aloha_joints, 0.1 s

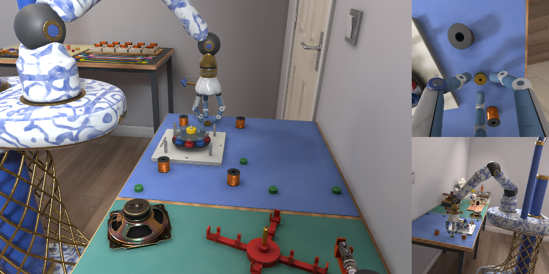R joints -61 56 -32 99 44 39 -41, 437 295 34, 0 -1 -100, 69 72 -1, 39, tips 0 -27 146, 24 14 147, -24 13 147. Torso joints 580. Base. Camera 547 -768 471, -10 90 -44, 99 11 1
[-1.071, 0.980, -0.552, 1.721, 0.767, 0.675, -0.713, 0.27, 0.000, -0.027, 0.146, 0.024, 0.014, 0.147, -0.024, 0.013, 0.147, 0.580, 0.000, 0.000, 0.000]

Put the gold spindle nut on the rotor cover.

[-1.070, 1.008, -0.554, 1.710, 0.797, 0.668, -0.732, 0.24, 0.000, -0.025, 0.146, 0.020, 0.012, 0.147, -0.020, 0.012, 0.147, 0.580, 0.000, 0.000, 0.000]
